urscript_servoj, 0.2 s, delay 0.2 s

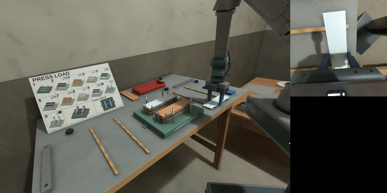R joints 42 38 -20 135 56 15 24, 230 -298 16, 0 1 -100, -68 73 1, 54. Torso joints 585. Base. Camera 507 437 404, 16 -90 -42, -99 -13 -10
servoj([0.7344, 0.6682, -0.3566, 2.3591, 0.9725, 0.2676, 0.4127])
rq_move(129)
set_torso([0.585])
set_base([0.000, 0.000, 0.0000])

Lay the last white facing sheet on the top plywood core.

servoj([0.5799, 0.5751, -0.5385, 2.3718, 0.8329, 0.3897, 0.5480])
rq_move(143)
